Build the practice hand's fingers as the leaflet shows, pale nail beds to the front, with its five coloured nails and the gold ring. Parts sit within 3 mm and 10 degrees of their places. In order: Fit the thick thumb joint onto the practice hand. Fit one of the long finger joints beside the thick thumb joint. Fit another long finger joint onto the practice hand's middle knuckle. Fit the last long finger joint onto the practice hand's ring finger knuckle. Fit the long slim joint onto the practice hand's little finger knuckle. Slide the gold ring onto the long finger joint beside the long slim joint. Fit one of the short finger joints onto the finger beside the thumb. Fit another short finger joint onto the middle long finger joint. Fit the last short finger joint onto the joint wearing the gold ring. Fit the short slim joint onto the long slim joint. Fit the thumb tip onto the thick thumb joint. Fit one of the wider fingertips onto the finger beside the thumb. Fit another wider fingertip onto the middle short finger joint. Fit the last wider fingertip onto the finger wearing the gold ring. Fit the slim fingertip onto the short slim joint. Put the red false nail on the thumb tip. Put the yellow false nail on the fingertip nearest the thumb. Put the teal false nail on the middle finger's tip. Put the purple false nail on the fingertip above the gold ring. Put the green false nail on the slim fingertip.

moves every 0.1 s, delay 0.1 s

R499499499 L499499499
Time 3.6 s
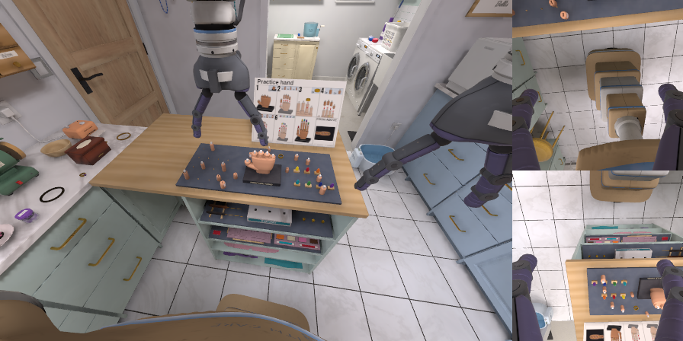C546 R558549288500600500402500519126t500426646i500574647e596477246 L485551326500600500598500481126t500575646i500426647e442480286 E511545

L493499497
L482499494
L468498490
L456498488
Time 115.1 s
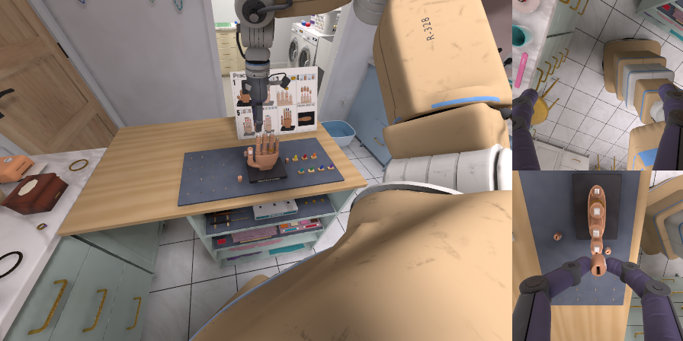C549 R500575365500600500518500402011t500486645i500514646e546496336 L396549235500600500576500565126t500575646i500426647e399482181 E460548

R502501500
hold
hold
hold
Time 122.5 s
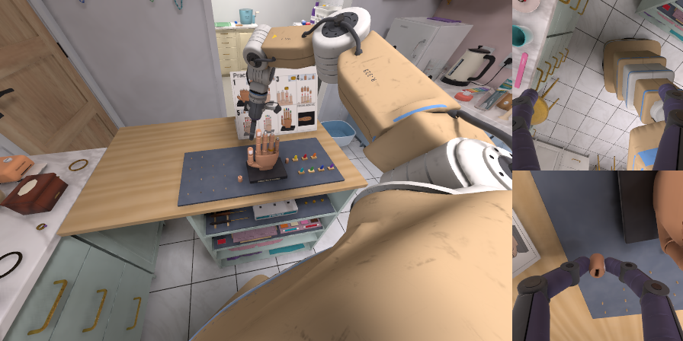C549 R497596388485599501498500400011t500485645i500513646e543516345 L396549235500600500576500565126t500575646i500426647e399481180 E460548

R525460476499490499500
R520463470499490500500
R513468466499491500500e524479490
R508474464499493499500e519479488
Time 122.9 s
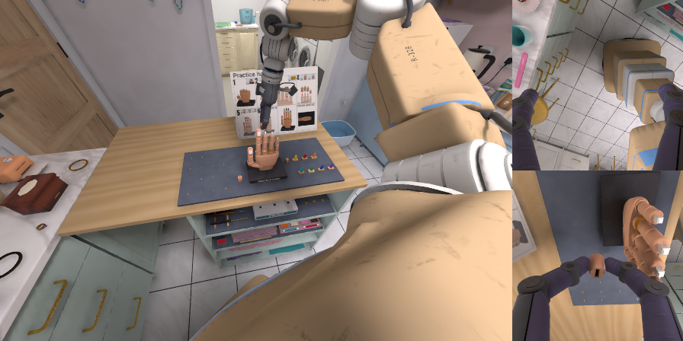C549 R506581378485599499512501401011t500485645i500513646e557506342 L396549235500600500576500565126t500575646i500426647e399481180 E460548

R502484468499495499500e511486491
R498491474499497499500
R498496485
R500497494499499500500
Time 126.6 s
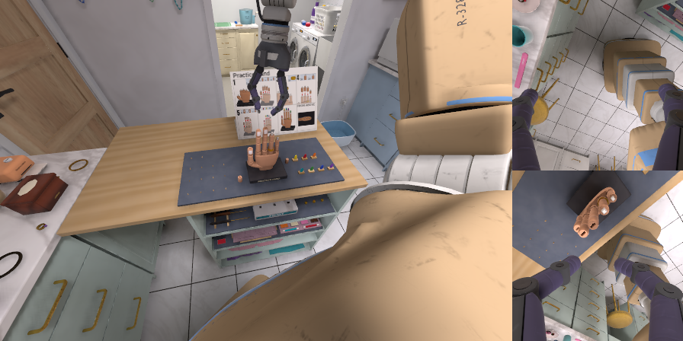C549 R505557360493599488588500453036t500473646i500526647e549487329 L396549235500600500576500565126t500575646i500426647e399481181 E460548

R489500482500468500500
R487507484500469500500
R487514487500468500500
R488517490500467500500
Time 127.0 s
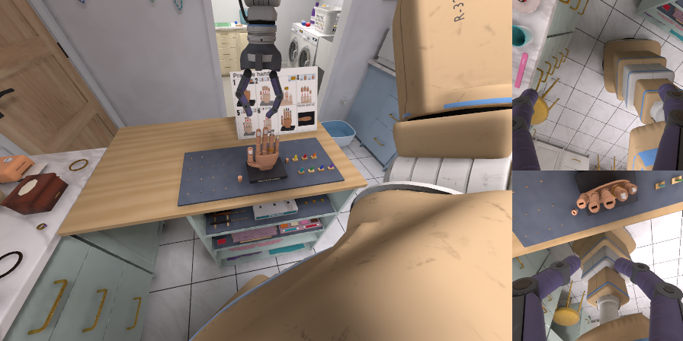C548 R499559354500599486600500497036t500473646i500526647e543485326 L396549235500600500576500565126t500575646i500426647e399481181 E460548

R489519493500467500500
R489520495500468501500e483509505
R489521496500468501500e483513508
R490521497500467501500e483513508
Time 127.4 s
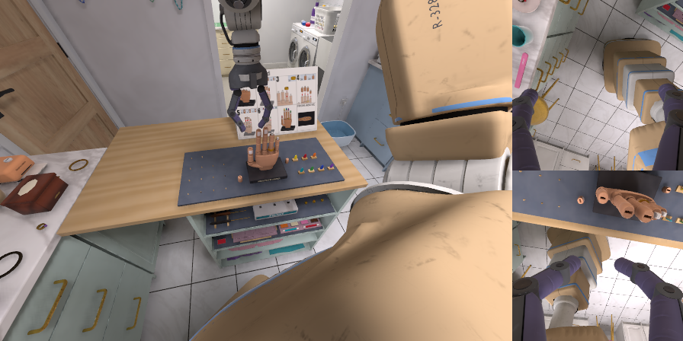C548 R495568352507599488590499544036t500473646i500526647e537488328 L396549235500600500576500565126t500575646i500426647e399481181 E460548

R490522498500467500500e483513507
R491523499500467500500e483513506
R491524500500468501500e484515506
R491525501500467501500e485515505
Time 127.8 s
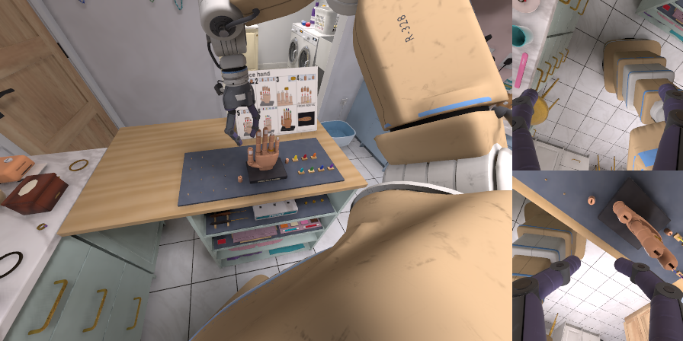C548 R490578352512599492559500580036t500473646i500526647e530494330 L396550235500600500576500565126t500575646i500426647e399482181 E460548

R491526501500467501500e485516506
R491531501500470500500e484519507
R490540503500479500500
R489548504501489501500
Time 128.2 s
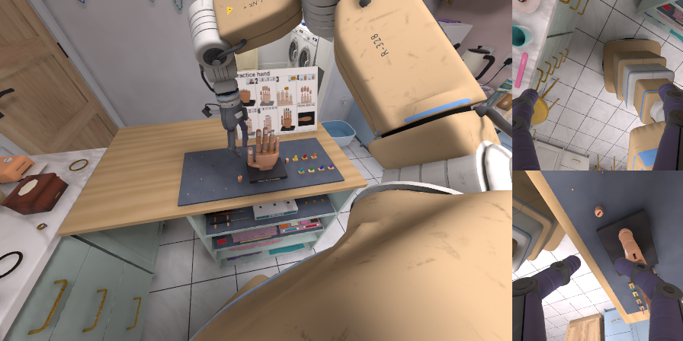C548 R486592353514599496523500597036t500473646i500526647e524501333 L396550235500600500576500565126t500575646i500426647e399482181 E460548

R490553505501496501500
R493551504
R497542502
R499532501e496529508
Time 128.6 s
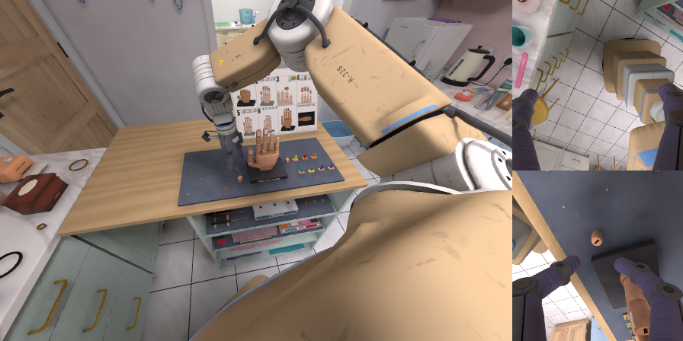C549 R483613354515599497519500598036t500473646i500526647e517515336 L396550235500600500576500565126t500575646i500426647e399482180 E460548

R501517500
hold
hold
hold
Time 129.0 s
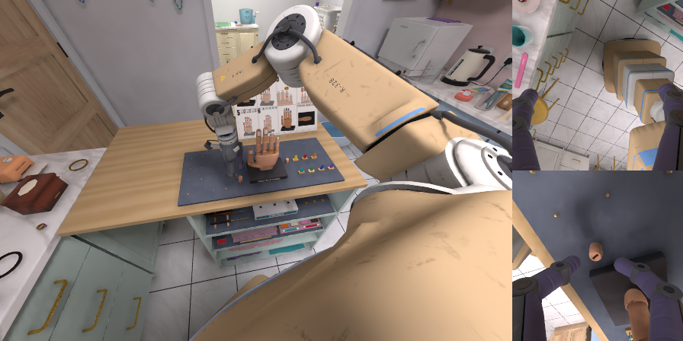C549 R482618355514599498519500598036t500473646i500526647e517519338 L396549235500600500576500565126t500575646i500426647e399481180 E460548

R501506498t500506500i500495500
R501514497500501500500
R502517496500502500500t500506500i500495500
R503515497t500506500i500495500
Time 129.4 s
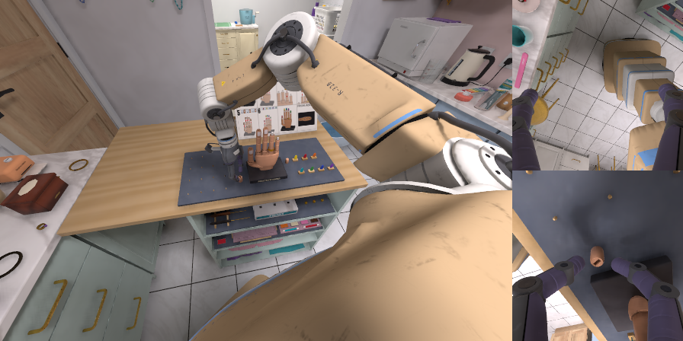C549 R483623354514599497521500598026t500479646i500521647e517523338 L396549235500600500576500565126t500575646i500426647e399481180 E460548

R503509498t500506500i500495500
R502506499t500506500i500495500
Rt500506500i500495500
Rt500503500i500495500
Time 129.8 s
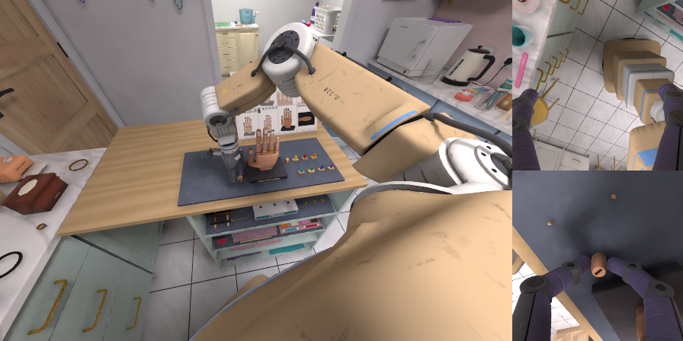C549 R483626354514599497521500598014t500486647i500517647e516525339 L396549235500600500576500565126t500575646i500426647e399481180 E460548

Rt500505498i500493498
R502498499t500510495i500486494
R502494499t500514493i500480491
R501488499t500513494i500481491
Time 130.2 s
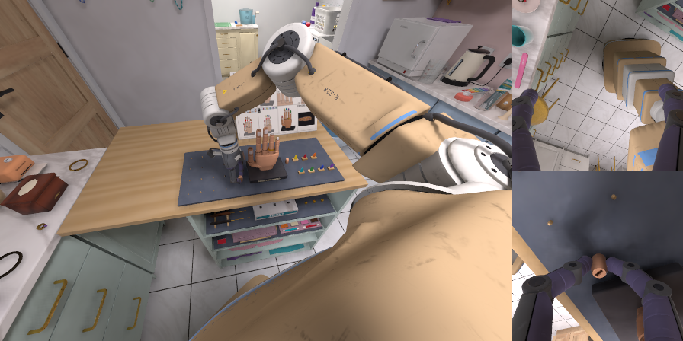C549 R483625354514599497521500598011t500488646i500515647e517524339 L396549235500600500576500565126t500575646i500426647e399482180 E460548

R501478500t500513494i500480491
R502468499
R503457500
R504448501500501500500
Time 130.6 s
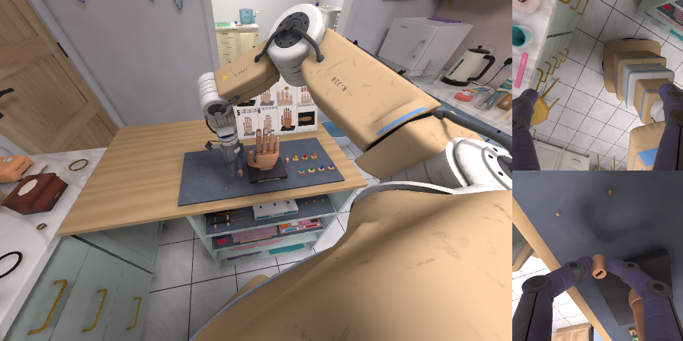C549 R483613354513599498521500598011t500488646i500515646e520516338 L396549235500600500576500565126t500575646i500426647e399481180 E460548

R506447502500506500500
R508448502499512499500
R509454503499520499500
R509462503500528499500
